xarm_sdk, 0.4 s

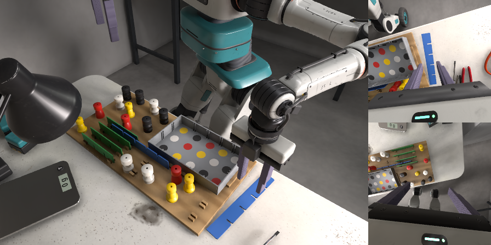R 441 -2 300, 0 0 -100, 0 -100 0, 128. L 297 554 91, -1 0 -100, -25 97 1, 46. Base. Camera 637 828 669, -36 -64 -68, -87 49 -1
right.set_servo_cartesian([440.7, -1.8, 300.0, -180.0, 0.0, -0.1])
right.set_gripper_position(850)
left.set_servo_cartesian([296.5, 554.3, 91.2, 179.7, -0.3, -165.5])
left.set_gripper_position(306)
base.move(0.0, 0.0, 0.0)

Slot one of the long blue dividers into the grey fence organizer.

right.set_servo_cartesian([440.7, -1.9, 299.9, -180.0, 0.0, -0.1])
left.set_servo_cartesian([296.6, 554.2, 85.0, 179.7, -0.1, -165.5])
